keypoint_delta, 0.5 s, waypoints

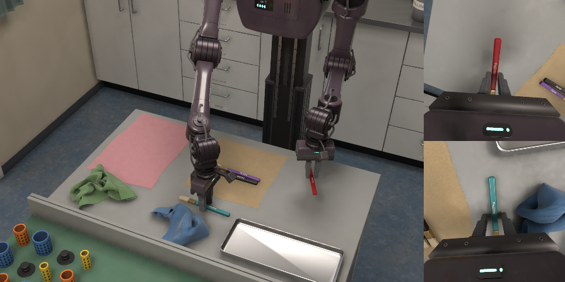R -35 1212 1220, -2 100 -5, -45 -5 -89, 32. L 299 1157 1293, 0 100 0, -100 0 0, 15. Base. Camera 2069, -1 62 78, 100 1 0

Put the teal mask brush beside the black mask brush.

R500499501 L500500500504500499495500499 B500500500
